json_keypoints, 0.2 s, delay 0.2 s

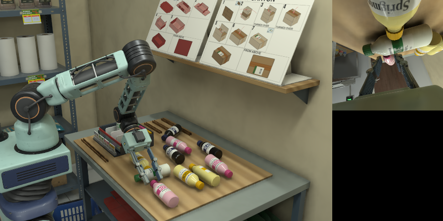R 369 -153 54, -5 -79 -62, 100 -6 0, 42. Base. Camera -231 -1136 726, 53 78 -34, 83 -56 -1
{"arm": {"points": [375.0, -58.5, 127.7, 338.2, -151.1, 54.0, 400.2, -154.8, 53.8]}, "base": [0.0, 0.0, 0.000]}

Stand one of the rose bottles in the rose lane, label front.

{"arm": {"points": [374.3, -64.6, 113.9, 337.7, -157.2, 40.1, 399.6, -160.9, 40.0]}, "base": [-0.1, 0.0, 0.000]}
